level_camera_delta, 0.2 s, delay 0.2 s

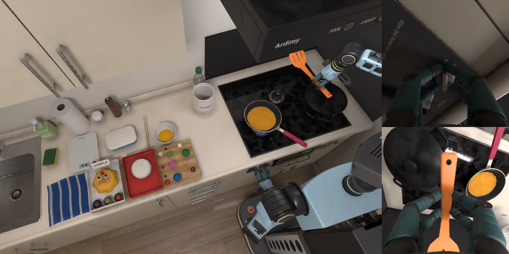R 573 912 682, -9 99 13, -83 0 -56, 15, tips 18 -13 130, 19 18 131, -19 15 131, -19 -14 130. L 336 1327 387, -30 1 95, -62 -76 -19, 3, tips 19 8 129, 19 -11 130, -19 -17 131, -19 16 131. Base. Camera 2061, -5 89 45, 100 5 0

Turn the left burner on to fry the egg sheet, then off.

R501500500500500500485t500525487i501458473m501456463r501540470 L501497500501500500497t498495498i503523486m503526487r503478490 B500500500
